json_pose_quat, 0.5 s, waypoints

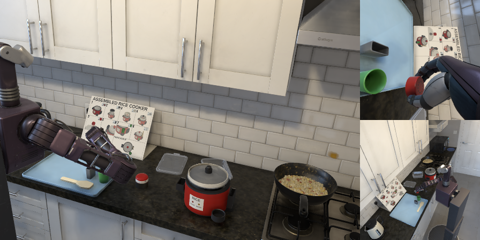R 479 -18 159, 44 -21 -87, 50 87 4, 33, tips 13 17 104, 20 63 105, 6 63 105, -8 35 48, -18 34 43. Base. Camera -551 -1122 991, 76 51 -40, 57 -82 5
{"arm": {"position": [0.479, -0.018, 0.159], "rotation": [0.251, 0.254, 0.933, -0.046], "gripper": 0.033, "thumb": [0.013, 0.017, 0.104], "index": [0.020, 0.063, 0.105], "middle": [0.006, 0.063, 0.105], "ring": [-0.008, 0.035, 0.048], "little": [-0.018, 0.034, 0.043]}, "base": [0.000, 0.000, 0.000]}

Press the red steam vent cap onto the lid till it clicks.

{"arm": {"position": [0.532, -0.204, 0.203], "rotation": [0.239, 0.422, 0.869, -0.098], "gripper": 0.018, "thumb": [0.015, 0.038, 0.098], "index": [0.019, 0.051, 0.103], "middle": [0.005, 0.052, 0.102], "ring": [-0.008, 0.035, 0.047]}}
